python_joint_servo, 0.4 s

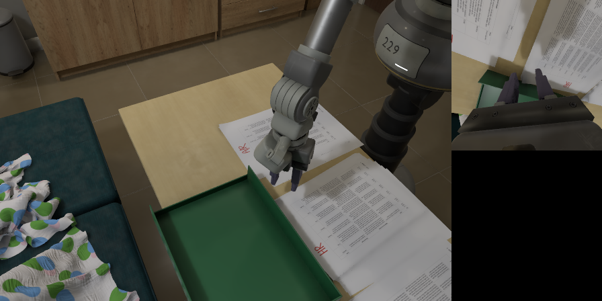R joints -6 74 10 76 -8 31 -22, 580 142 814, -1 10 -99, -60 79 9, 36. Torso joints 251. Camera 918 489 1438, -31 -58 -75, -89 46 1
arm.servo_j([-0.103, 1.289, 0.177, 1.320, -0.132, 0.537, -0.380])
arm.gripper.move(0.036)
torso.move(0.251)

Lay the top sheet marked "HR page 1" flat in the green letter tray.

arm.servo_j([-0.119, 1.403, 0.175, 1.184, -0.133, 0.556, -0.383])
